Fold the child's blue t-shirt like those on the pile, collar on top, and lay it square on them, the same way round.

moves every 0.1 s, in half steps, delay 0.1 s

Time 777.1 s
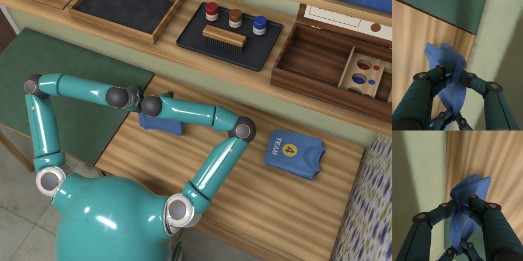C559 R458812467515582555478557421001t500491643i512508644m488510644e520777417 L428810475516582555522443579001t500509642i512490644m488491644e346767460

R498500494500510500500e489484499 L499500504500510500500
R499500496500506500500 L501500504500506500500
hold
R500500500
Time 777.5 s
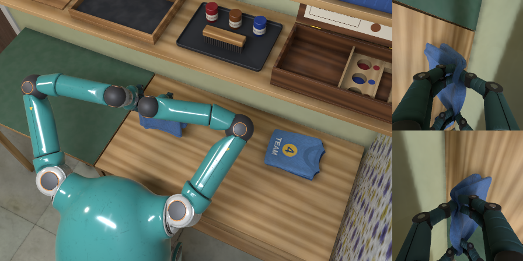C559 R457812466518582554474557422001t500491643i512508644m488510644e518775417 L428810476518582554526443578001t500509642i512490644m488491644e345767460

hold
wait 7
R501500508500504500500 L501500510500504500500
R501500516501506502500 L501500523502506499500
R501500523503508501500 L503500533503508501500
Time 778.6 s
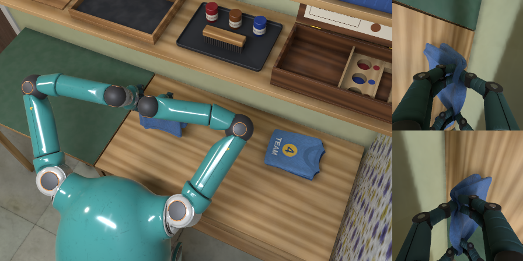C559 R457812467519582554473557423001t500491643i512508644m488510644e518775418 L428810477519582554527443577001t500509642i512490644m488491644e344768460

R500500525503510501500 L506502536503510501500
R501500527503510501500 L506502538503510501500
R499500530503510501500 L506500542503512501500
R501500534503512501500 L507500546503512501500
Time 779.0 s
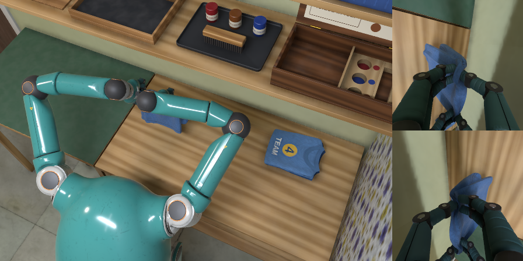C559 R458812473522581554467558426000t500491643i512508644m488509644e515775421 L430810485522581554533442574001t500509642i512491644m488491644e343772462

R501500534503512501500 L508500548502512499500
R501500535504512501500 L508500548504512499500e495510504
R501500535504514501500 L508500548504514501500e497508503
R501498534503514501500 L508500548503514501500
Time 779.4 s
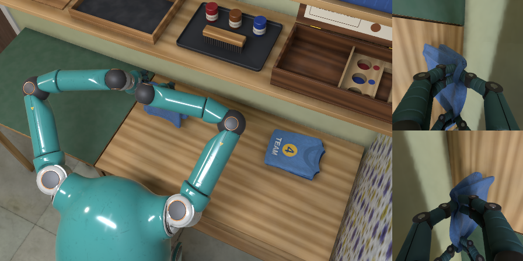C559 R458812480526581553460559430000t500491643i512508644m488509644e512776423 L431810495526580553539441570001t500508642i512491644m488491644e342774463

R499498534503512501500 L508502548503512501500
R499500534504512499500 L507500546504512501500
R500500532504512499500 L508500542504512499500
R499500530503510501500 L507500540502510499500
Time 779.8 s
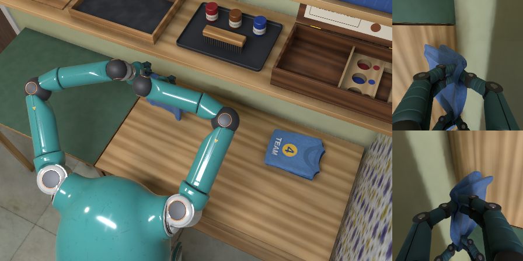C559 R458812487531580552454560435000t500491643i512508644m488509644e507776426 L433810505531580552547440565001t500508642i512491644m488491644e342777465

R501500527503508501500m500475486 L508500535502510499500
R499500523503508501500 L506500532503510501500
R498500520502506499500 L504500526502506499500
R499500511502504499500 L503500514502504499500
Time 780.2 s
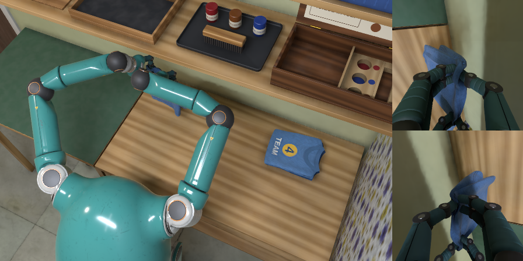C559 R458812494535579551448561440000t500491643i512508644m488509644e502777429 L435810514535579551552439560000t500508642i512491644m488491644e344780466

hold
hold
hold
hold
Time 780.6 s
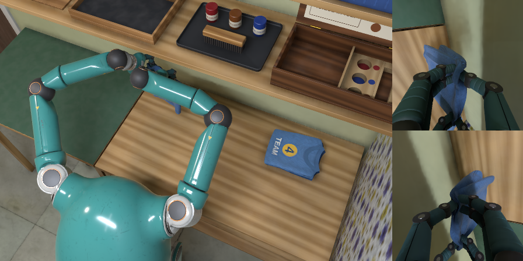C559 R458812495536578551448562441000t500491643i512508644m488509644e502777429 L435810515536579551552438559000t500508642i512491644m488491644e344780467

hold
hold
hold
hold
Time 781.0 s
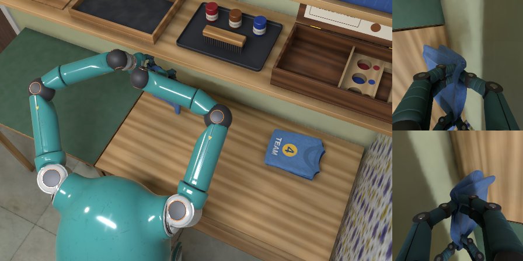C559 R458812495536578551448562441000t500491643i512508644m488509644e502777429 L435810515536579551552438559000t500508642i512491644m488491644e344780467

hold
hold
hold
hold
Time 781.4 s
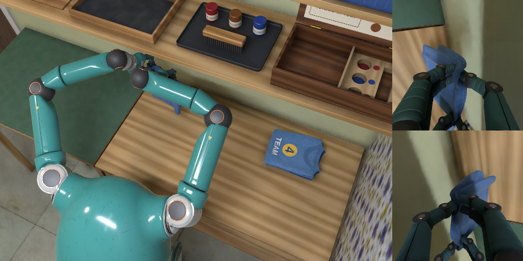C559 R458812495536578551448562441000t500491643i512508644m488509644e502777429 L435810515536579551552438559000t500508642i512491644m488491644e344780467

hold
hold
hold
hold
